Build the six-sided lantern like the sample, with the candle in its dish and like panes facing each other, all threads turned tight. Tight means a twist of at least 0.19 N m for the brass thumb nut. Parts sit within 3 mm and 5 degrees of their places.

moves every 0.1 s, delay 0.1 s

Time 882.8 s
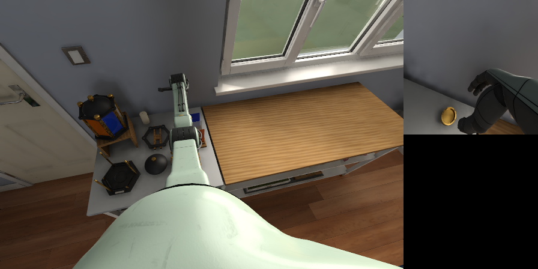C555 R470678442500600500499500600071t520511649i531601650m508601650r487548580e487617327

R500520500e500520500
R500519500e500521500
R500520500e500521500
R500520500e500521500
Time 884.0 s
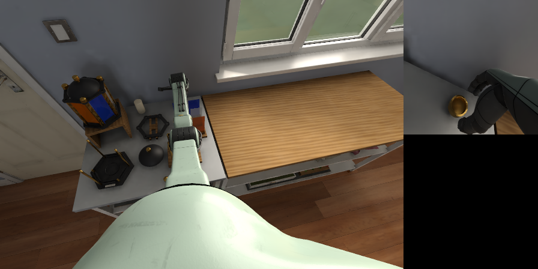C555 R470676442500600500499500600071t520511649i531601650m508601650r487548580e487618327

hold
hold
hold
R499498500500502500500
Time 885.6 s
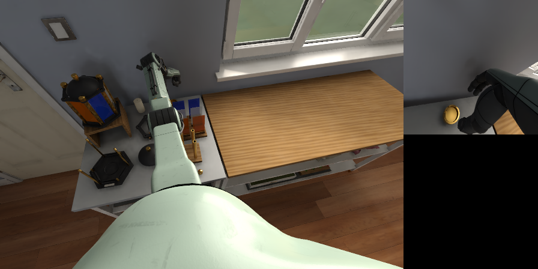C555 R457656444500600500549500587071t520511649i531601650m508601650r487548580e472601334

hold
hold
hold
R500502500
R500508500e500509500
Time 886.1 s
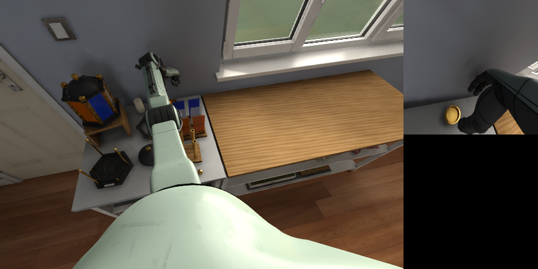C555 R457656445500600500549500587071t520511649i531601650m508601650r487548580e471600334

R500516500e500519500
R500524500e500524499
R500526500e500523500
R500526500e500522500
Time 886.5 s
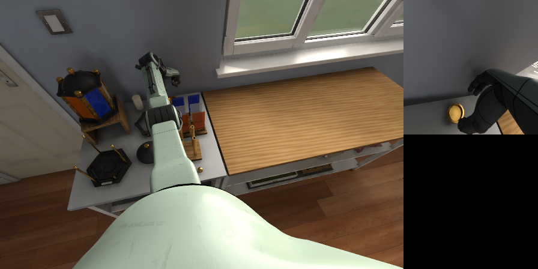C555 R457657445500600500549500587071t520511649i531601650m508601650r487548580e471599334

R500524500e500522500
R500521500e500522500
R500517500e500522500
R500509500e500515500
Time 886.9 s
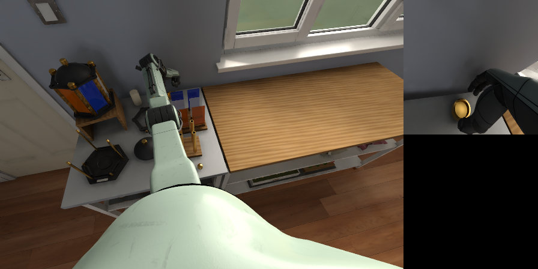C555 R457657445500600500549500587071t520511649i531601650m508601650r487548580e471599334

hold
hold
hold
hold
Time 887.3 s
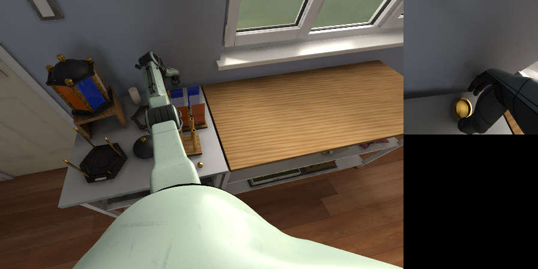C555 R457656445500600500549500587071t520511649i531601650m508601650r487548580e471600334

hold
R501504499
R501509499
R500514499
R500516499
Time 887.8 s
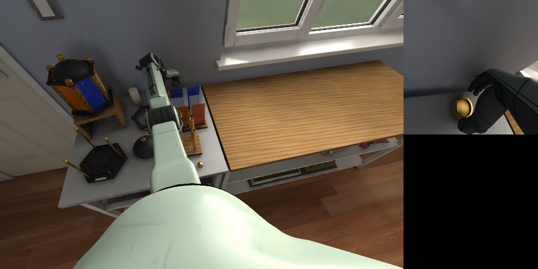C555 R457658445500600500549500587071t520511649i531601650m508601650r487548580e471601334

R500513500
R500508500
R500503500
hold
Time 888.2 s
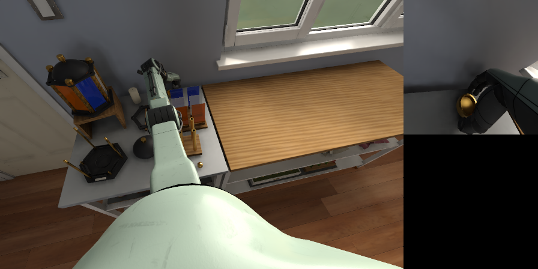C555 R457663444500600500549500587071t520511649i531601650m508601650r487548580e471600334

hold
Rt500501500i500498500m500498500
Rt500505500i500495500m500495500
hold
Rt500505500i500495500m500495500
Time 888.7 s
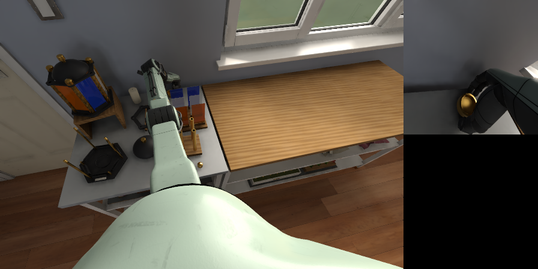C555 R457663444500600500549500587066t520513649i531598650m508598650r487548580e471601334

Rt500504500i500495500m500495500
Rt500504500i500495500m500495500
Rt500504500i500495500m500495500
Rt500504500i500495500m500495500
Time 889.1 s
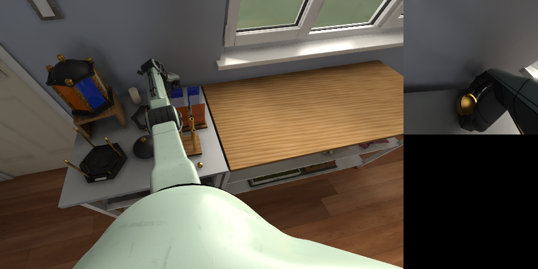C555 R457664444500600500549500587055t520518649i531592650m508592650r487548580e471601334

Rt500499500i500499500m500495500
Rt500502500i500498500m500499500r500500499
Rt500507499i499497499m500499499r500501497
Rt500512499i499495499m500498499r500500496
Rm500497499r500500496
R500500500t501511499i500494499m500495499r500500496
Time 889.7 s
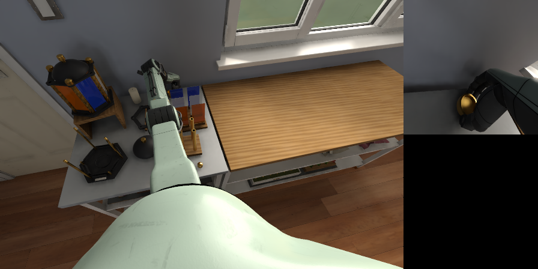C555 R457664444500600500549500587052t519519649i531590650m508590650r487548577e471601334

hold
Rr500500497
Rr500501497
hold
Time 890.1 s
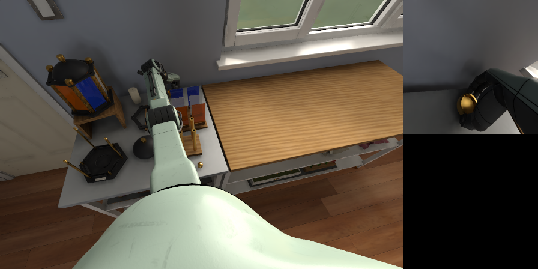C555 R457664444500600500549500587051t519520649i531590650m508590650r487549573e471601334

R500495500r500501497e499493501
R500488500e499486501
R500479500r500501497e500480500
R500473499e500479500
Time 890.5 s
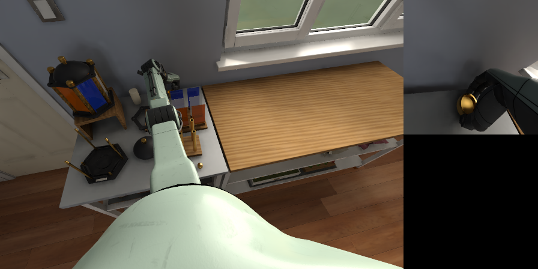C555 R457664444500600500549500587051t520519649i531590650m508590650r487550570e471600333

R500470500e500478500
R500474500r499501499e500478500
R500478500e500478500
R500481500e500477501
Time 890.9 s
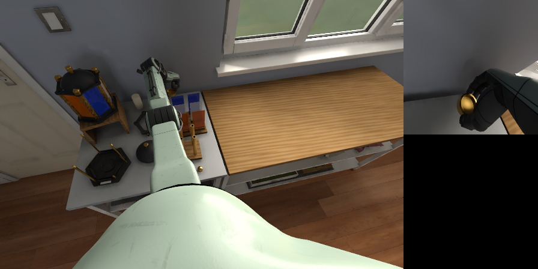C555 R457662444500600500549500587051t520519649i531590650m508590650r487551568e471601333

R500486500e500478501
R500493500
hold
hold
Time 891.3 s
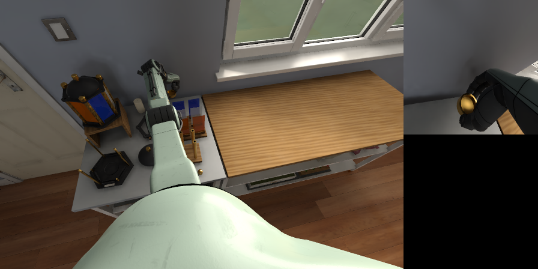C555 R457664444500600500549500587051t520519649i531590650m508590650r486551567e471600334

R498497496500499500500
R495494490500498500500
R491493484500496500500
R488492480500495500500
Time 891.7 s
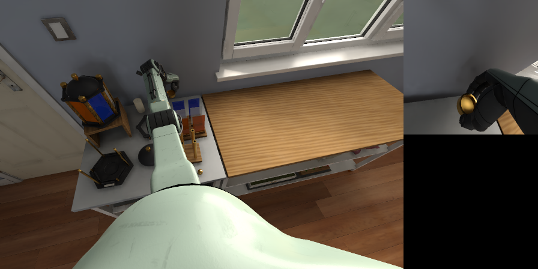C555 R456663442500600500548500588051t520519649i531590650m508590650r486551567e471605331

R487491476500495500500
R484489472500493500500
R482488468499492500500
R480486464499491500500
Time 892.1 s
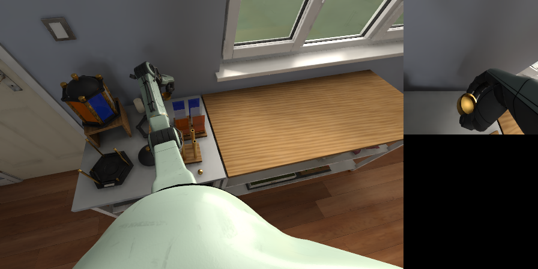C555 R450659432500600501540499592051t520519649i531590650m508590650r486551567e470619322

R477484460499490500500
R475484458499489500500
R474484457499489500500
R475485457499489500500
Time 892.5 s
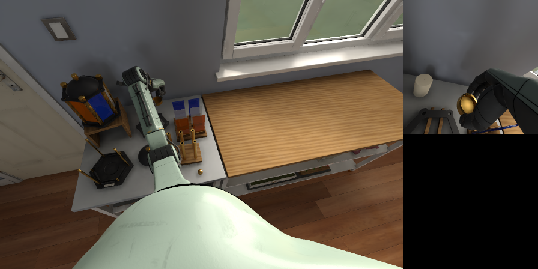C555 R440652415500600501526499597051t520519649i531590650m508590650r486551567e469630312

R475487456499489500500
R474489456499489500500
R474490456498489499500
R474493455498489499500
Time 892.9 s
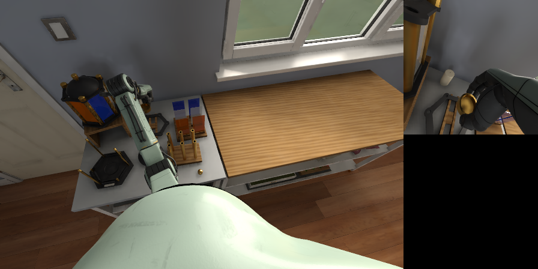C555 R429647396500600501510499600051t520519649i531590650m508590650r486551567e466637302

R473495455499489500500
R473497455499489500500
R474498455499489500500
R473499455499489500500
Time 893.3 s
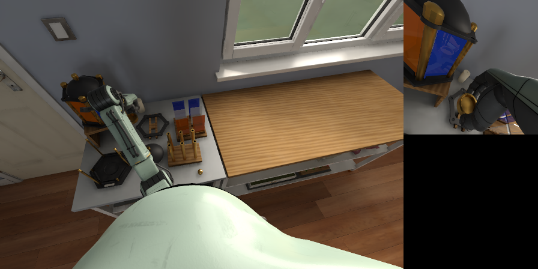C555 R417644376500600501493499600051t520519649i531590650m508590650r486551567e463643293

R473500455499489500500
R473500455499489500500
R474500455499489500500
R474501456499489500500
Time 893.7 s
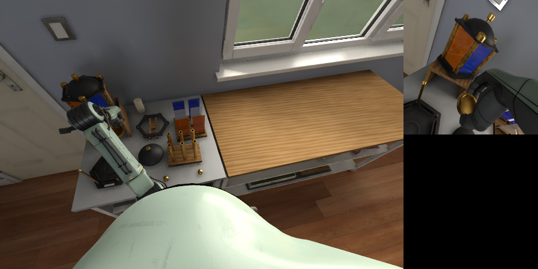C555 R406644356500600501477499597051t520519649i531590650m508590650r486551567e461647283

R475503457499489500500t502511498
R478509463499489500500
R483517471499489500500
R489528481499489501500
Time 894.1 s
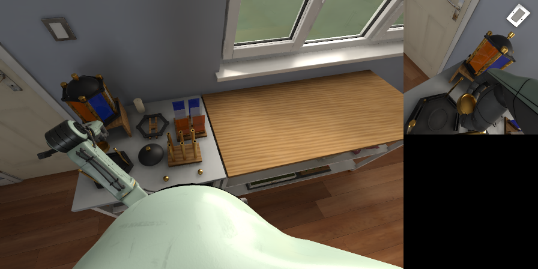C555 R394647336501600501459500591051t521520648i531590650m508590650r486551567e460651272

R494540490499489501500
R498544496499490500500
R500543499500491500500
R501537501500494501500
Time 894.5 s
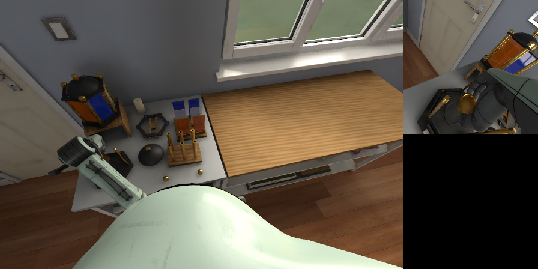C555 R391662332501600500446501584051t521520648i531590650m508590650r486551567e467655267

R501528501
R500518500
R500510500
R500505500
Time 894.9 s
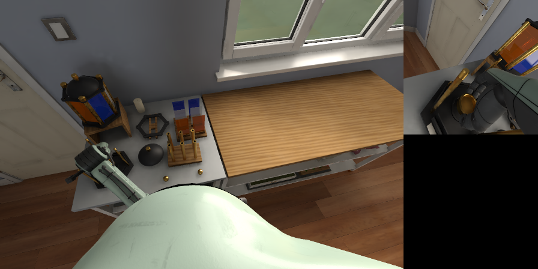C555 R391675332500600500441501581051t521520648i531590650m508590650r486551567e473657264

hold
Rt500511499
hold
hold
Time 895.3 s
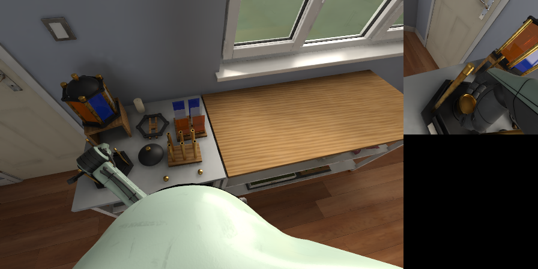C555 R391676332500600500442500581051t521520648i531590650m508590650r486551567e474658263

R501500500
R501502500501499500500
R501503500
R501504500
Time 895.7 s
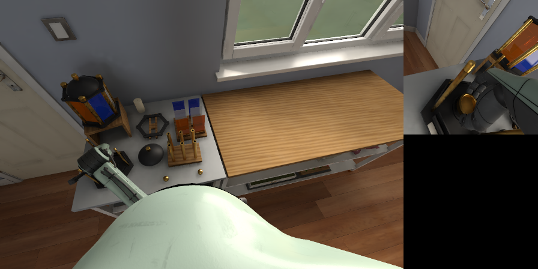C555 R392677332500600501441500581051t520520649i531590650m508590650r486551567e475658263

R500505501
R500505500
R500504500
R500503500
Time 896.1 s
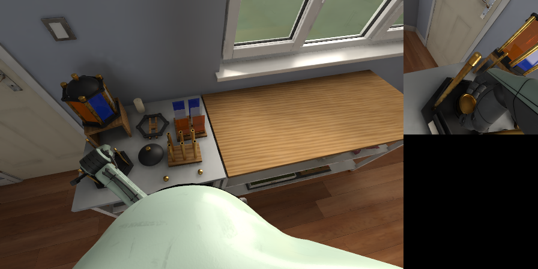C555 R392680332500600501441500581051t520520649i531590650m508590650r486551567e475658262

R500502500
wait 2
R500501500t500505500i499497500m500498500
Rt500501500i500499500m500499500
Rt500499500i500501500m500501500
hold
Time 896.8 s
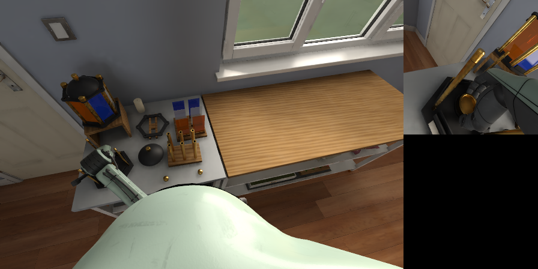C555 R392680332500600501441499581053t520518649i531590650m508590649r486551567e475658262

Ri500502500m500502500
Rt500499500m500503500
Rt500495500i500505500m500507501r500500501
Rt500491500i500508500m500512501r500498506
Rt500493500i500508500m500514501r501497508
Rt499497500m500507500r501497508
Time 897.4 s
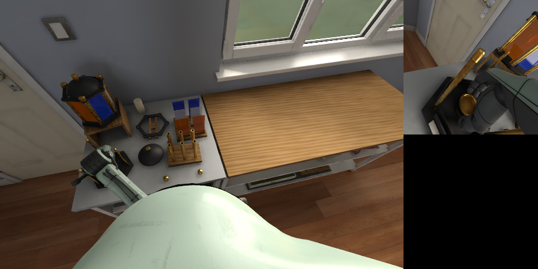C555 R392681332500600501441499581068t520511649i531598650m508599650r486550571e476658262

Rm500501500r500499506
Ri499501500m500498500r500500504
R500497500t500505500i499496500m500497500r500500503
R500492500i500495500m500495500r500500502
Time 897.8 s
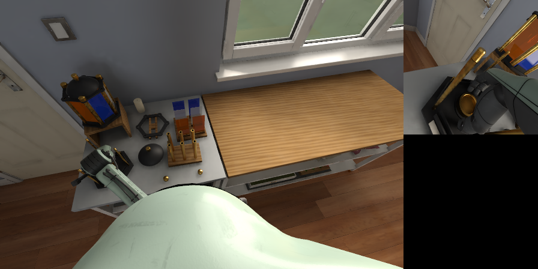C555 R392681332500600501441500581073t519510649i531601650m508603650r486548578e476658262

R500484500t500505500i500495500m500495500
R500475500t500503500m500495500
R500467500t500503500i500498500m500499500r500500499
R500460500t499500500i500499500m500499500r500501500
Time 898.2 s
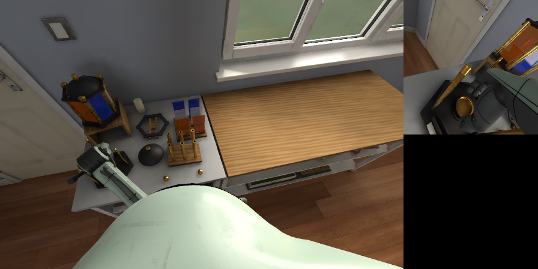C555 R392674332500600501441499581062t520515649i531596650m508598650r486548580e473657264

R500454500t500501500m500498500r500501500
R500452500i500501500m500499500r500500501
R500456501
R501465503
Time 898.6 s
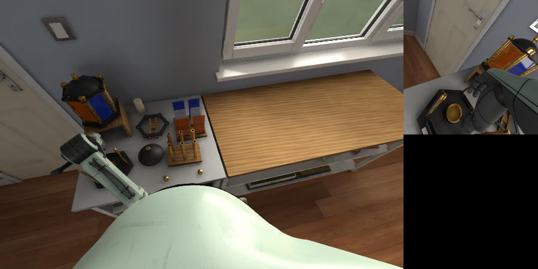C555 R392654332500600501441499581060t519516649i531595650m508596650r486549580e465653270

R503477508
R507488516
R512495527
R516498537500499500500
